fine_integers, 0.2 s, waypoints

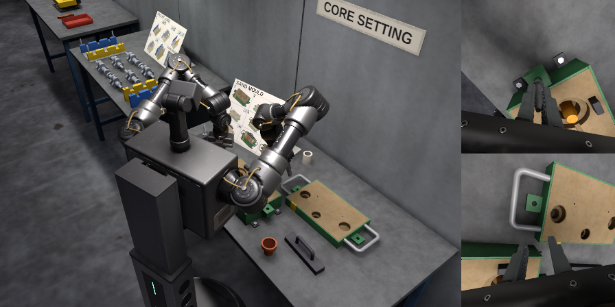R 460 -187 135, 4 -36 -93, 11 -93 36, 32. L 413 117 112, -1 0 -100, 43 -90 0, 11. Base. Camera -667 -737 1269, 62 46 -64, 59 -81 -1
46004,-18660,13464,27707,1571,263,3209,41313,11701,11244,-30623,-6894,76,1115,0,0,0

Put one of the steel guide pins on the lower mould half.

45996,-18641,13469,27705,1571,263,3209,41330,11704,10629,-30629,-6899,62,11,-17,0,1
